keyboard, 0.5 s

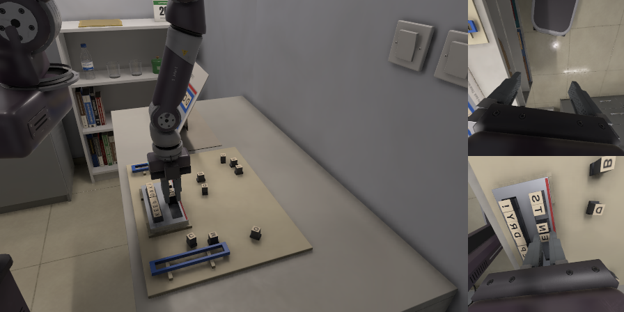R -149 510 656, -1 100 0, 94 1 35, 17. L -555 350 865, 0 100 0, -100 0 -9, 94. Base. Camera 1381, 1 51 86, 100 -2 0

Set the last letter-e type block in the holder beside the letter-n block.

R> a5 w13 x5
